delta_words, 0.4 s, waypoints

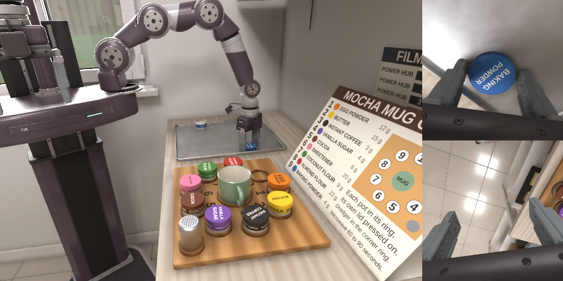R -325 106 441, 0 100 0, 80 0 61, 94. L 128 420 876, 0 100 0, 72 0 69, 68. Base. Camera 436, -2 41 91, 100 5 0

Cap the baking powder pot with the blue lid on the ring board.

R left 1 tipaway 0 L left 1 down 1 tipaway 0 close 48 B500500500
